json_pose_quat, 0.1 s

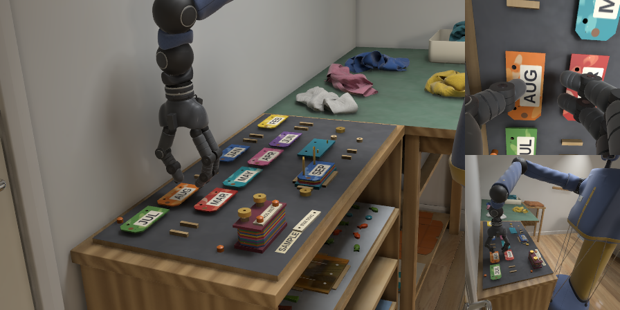R 749 129 64, -4 -1 -100, -98 -21 4, 39, tips 0 -31 176, 15 30 178, -15 30 178. Base. Camera -189 1099 617, 60 -72 -36, -78 -62 -6
{"arm": {"position": [0.749, 0.129, 0.064], "rotation": [0.016, 0.778, -0.628, -0.010], "gripper": 0.039, "thumb": [0.000, -0.031, 0.176], "index": [0.015, 0.030, 0.178], "middle": [-0.015, 0.030, 0.178]}, "base": [0.000, 0.000, 0.000]}

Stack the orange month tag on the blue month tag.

{"arm": {"position": [0.764, 0.148, 0.058], "rotation": [0.012, 0.778, -0.628, -0.006]}}
